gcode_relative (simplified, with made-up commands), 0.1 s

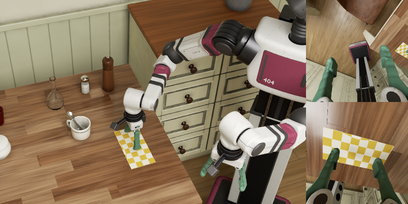R 236 -476 58, 0 0 -100, -69 -72 0, 79. L 523 -66 387, 0 0 -100, 0 -100 0, 100. Camera 1413 52 1532, -66 -26 -70, -40 91 5

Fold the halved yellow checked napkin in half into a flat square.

T1 G91 G1 X-1.1 Y1.2 Z-5.5 A0.0 B0.0 C0.0 S79.7
